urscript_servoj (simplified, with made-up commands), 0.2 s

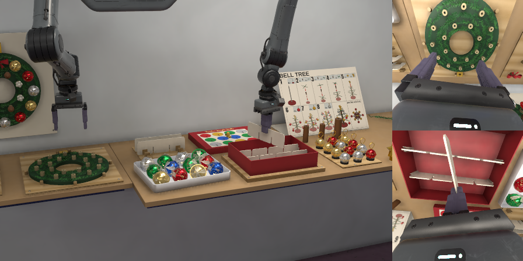R joints 15 84 -99 99 -6 -14 66, 80 -516 137, 0 0 -100, -45 89 1, 2. L joints -52 3 -10 123 16 -70 -7, 119 219 179, 0 0 -100, 0 100 0, 94. Torso joints 706. Base. Camera -1883 118 818, 93 -17 -32, -18 -98 0
right: servoj([0.2605, 1.4594, -1.7276, 1.7204, -0.1107, -0.2515, 1.1514])
right: rq_move(250)
left: servoj([-0.9042, 0.0571, -0.1668, 2.1409, 0.2857, -1.2261, -0.1216])
left: rq_move(0)
set_torso([0.706])
set_base([0.000, 0.000, 0.0000])

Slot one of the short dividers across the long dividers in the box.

right: servoj([0.2240, 1.4724, -1.7245, 1.6069, -0.0735, -0.1268, 1.2875])
right: rq_move(255)
left: servoj([-0.9038, 0.0584, -0.1678, 2.1409, 0.2871, -1.2262, -0.1213])
set_base([0.000, 0.000, 0.0003])
